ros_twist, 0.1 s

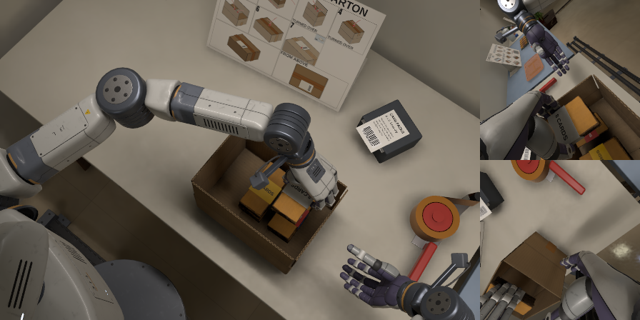R 554 -327 247, -20 96 -21, 5 -20 -98, 96, tips 15 -12 123, 21 105 125, 4 106 126, -13 107 122, -28 104 102. L 572 -158 245, -3 15 -99, -20 97 16, 59, tips 15 -8 125, 21 -83 126, 4 -82 126, -13 -82 122, -28 -80 109. Base. Camera 273 -303 1317, 22 25 -94, 76 -65 0

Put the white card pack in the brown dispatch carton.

right_twist: {linear: {x: 0.000, y: 0.000, z: 0.000}, angular: {x: 0.00, y: 0.00, z: 0.00}}
right_gripper: {position: 0.096}
right_thumb: {thumb_x: 0.000, thumb_y: 0.000, thumb_z: 0.000}
right_index: {index_x: 0.000, index_y: 0.000, index_z: 0.000}
right_middle: {middle_x: 0.000, middle_y: 0.000, middle_z: 0.000}
right_ring: {ring_x: 0.000, ring_y: 0.000, ring_z: 0.000}
right_little: {little_x: 0.000, little_y: 0.000, little_z: 0.000}
left_twist: {linear: {x: -0.003, y: -0.002, z: -0.215}, angular: {x: 0.00, y: 0.00, z: 0.00}}
left_gripper: {position: 0.044}
left_thumb: {thumb_x: 0.000, thumb_y: 0.000, thumb_z: 0.000}
left_index: {index_x: 0.000, index_y: 0.000, index_z: 0.000}
left_middle: {middle_x: 0.000, middle_y: 0.000, middle_z: 0.000}
left_ring: {ring_x: 0.000, ring_y: 0.000, ring_z: 0.000}
left_little: {little_x: 0.000, little_y: 0.000, little_z: 0.000}
cmd_vel: {linear: {x: 0.000, y: 0.000}, angular: {z: 0.00}}
